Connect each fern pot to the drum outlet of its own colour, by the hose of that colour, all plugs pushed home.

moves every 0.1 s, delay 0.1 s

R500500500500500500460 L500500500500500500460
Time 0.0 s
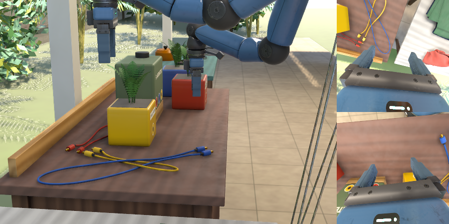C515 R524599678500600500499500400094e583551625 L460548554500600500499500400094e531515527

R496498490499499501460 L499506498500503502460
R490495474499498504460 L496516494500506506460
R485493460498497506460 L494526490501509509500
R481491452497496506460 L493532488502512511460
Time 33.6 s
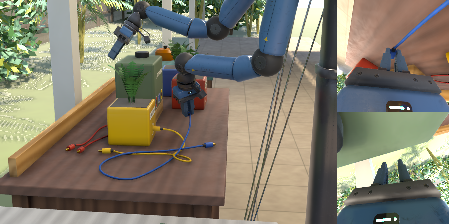C515 R439574730445580476505474404030e547543725 L517621689505591542413525457016e576559614

L484488518502481498500
L483488516502481498500
L484490515502481498500
L485491514502481498500
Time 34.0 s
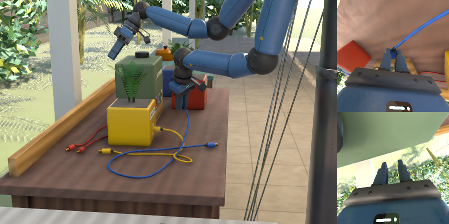C515 R439574730445580476505474404030e547543725 L510617697495589545430529435016e573558618

L487492514502481498500
L488493513502481499500
L489494512502481499500
L491495512502481499500
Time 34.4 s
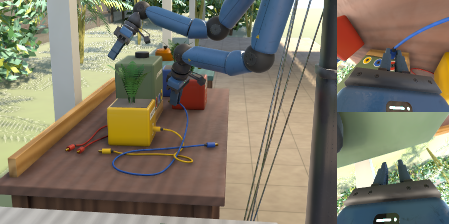C515 R439574730445580476505474404030e547543725 L504613703485588544452533418016e571557621

L491495512502481500500
L492495511502482500500
L493496509501484499500
L495497507501487499500
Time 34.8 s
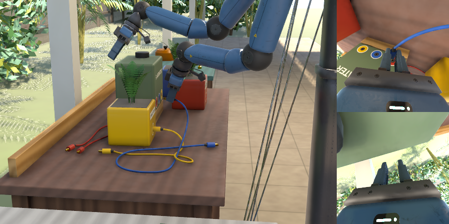C515 R439574730445580476505474404030e547543725 L500612708473587541477535409016e570556624

L496497505501490500500
hold
L500500501500498500500
hold
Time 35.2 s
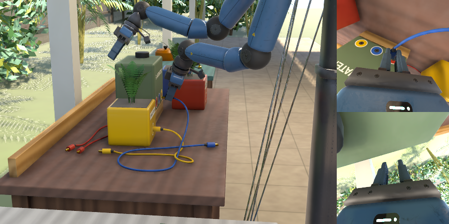C515 R439574730445580476505474404030e547543725 L498611710469587538488536408016e569556627

hold
hold
R502501499 L501503512
R503501498 L502507526
R503502497 L501509533
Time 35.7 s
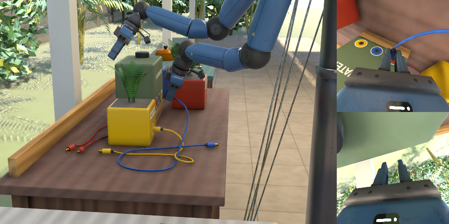C515 R440574729445580476505474404030e548544725 L499612712469587538488536407016e568555628

R504502498500499501500 L500509533499499500500
R505503498 L497506526
R505503498 L494503517
R503501497 L492502508
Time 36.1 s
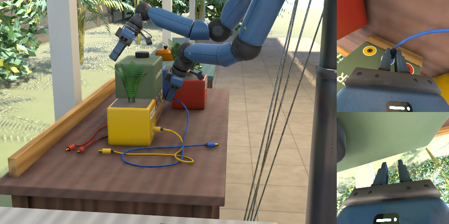C515 R441575729445579475506474404030e550545724 L498615725468588537489535407016e563550640

R502500498 L491500502501500501500
R503501499 L492499500501499502500
R504503499 L495499500500498503500
R505505500500499499500 L492499501500498504500
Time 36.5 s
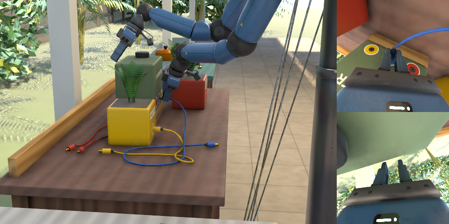C515 R442575728444579475506474404030e551546724 L495616727467587537489536407016e560547643

R505507500500499498500 L489498502501499503500
R505508500500500497500 L487497502501499503500
R506510499 L484497502501499503500
R508512499500499496500 L483496502501499504500
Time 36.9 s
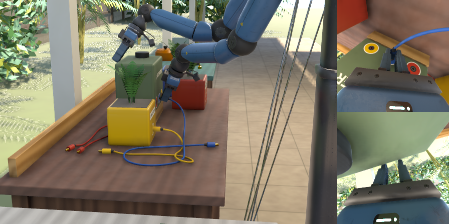C515 R444576728445580475506474404030e552546724 L493616728465586537489535407016e560547643

R509514499 L480495503
R509515499500498495500
L481495503502497505500
L481495503
